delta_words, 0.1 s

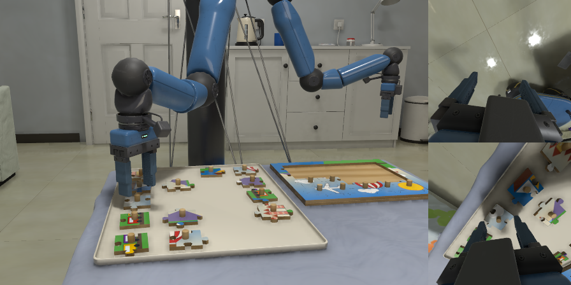R -161 275 754, 0 100 0, 53 0 85, 62. L 700 249 1533, 0 100 0, -53 0 -85, 94. Base. Camera 322, 0 24 97, 100 0 0

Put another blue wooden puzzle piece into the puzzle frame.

R left 1 down 7 tipaway 0 close 40 L right 0 B500500500
